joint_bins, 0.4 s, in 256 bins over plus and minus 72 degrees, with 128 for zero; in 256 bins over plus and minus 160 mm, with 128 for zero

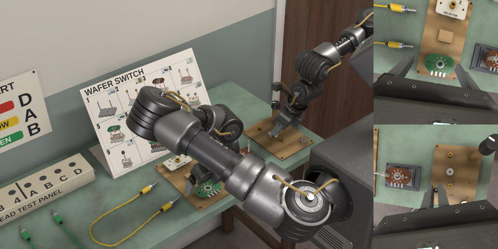R joints 102 25 -105 120 -70 -21 -16, 527 -129 79, 41 14 -90, 33 -94 0, 11. L joints 111 23 -124 128 -62 -24 10, 500 188 59, 42 0 -91, 0 -100 0, 100. Torso joints 669. Base. Camera -419 842 1120, 67 -44 -60, -58 -81 -6

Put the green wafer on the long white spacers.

131 110 132 112 128 137 126 19 127 125 129 127 127 128 130 232 127 128 128 128
